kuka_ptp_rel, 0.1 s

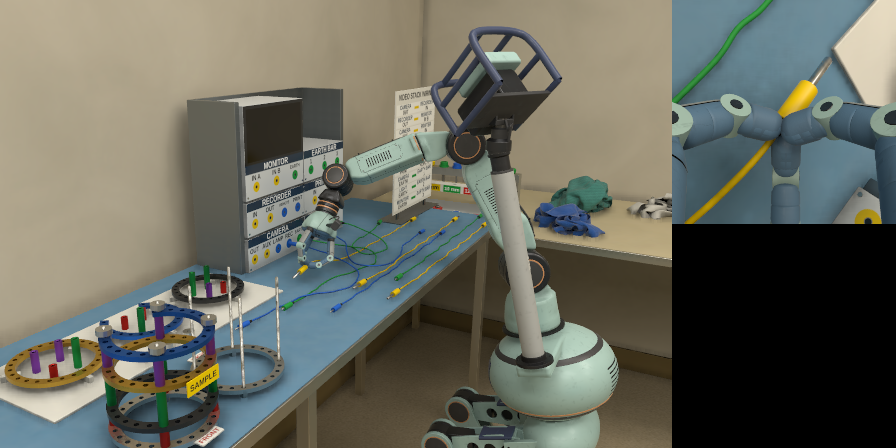R joints -27 9 91 30 52 -14, 463 349 44, 6 58 -81, 91 31 29, 2, tips 0 -10 131, 6 3 129, -8 6 132. Torso joints 34. Base. Camera -363 1648 606, 47 -84 -28, -87 -49 0

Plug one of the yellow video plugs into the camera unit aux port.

PTP_REL {A1 -1.43, A2 0.03, A3 0.55, A4 1.31, A5 -2.35, A6 1.37}
GRIP(0.0)
SET_thumb({thumb_x 0.0, thumb_y 2.1, thumb_z -1.0})
SET_index({index_x -2.1, index_y -1.4, index_z -1.5})
SET_middle({middle_x 1.9, middle_y -1.4, middle_z -2.0})
